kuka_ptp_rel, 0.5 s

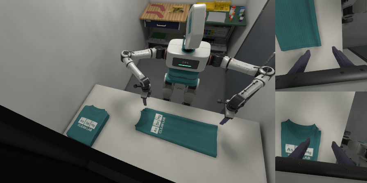R joints 111 55 -113 112 -82 80 -36, 427 -258 154, 2 0 -100, -100 1 -2, 83. L joints 109 69 -110 107 95 -85 -53, 431 357 153, 2 0 -100, -100 1 -2, 84. Torso joints 370. Base. Camera 1039 -8 1218, -52 -28 -81, -32 94 -11

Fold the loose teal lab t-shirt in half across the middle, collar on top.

R: PTP_REL {A1 -0.14, A2 -0.10, A3 0.00, A4 -0.10, A5 -0.05, A6 -0.13, A7 0.01}
L: PTP_REL {A1 0.08, A2 0.24, A3 0.02, A4 0.27, A5 -0.05, A6 -0.13, A7 0.05}
SET_base({forward 28.8, left 2.2, turn_left 9.49})
